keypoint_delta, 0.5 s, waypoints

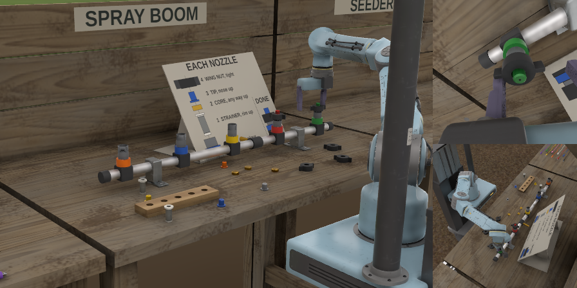R 336 435 2041, 1 100 0, -94 1 -35, 70. Base. Camera 1375, 0 27 96, 100 -1 0

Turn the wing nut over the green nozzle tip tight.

R497500458499501499499500499 B500500500
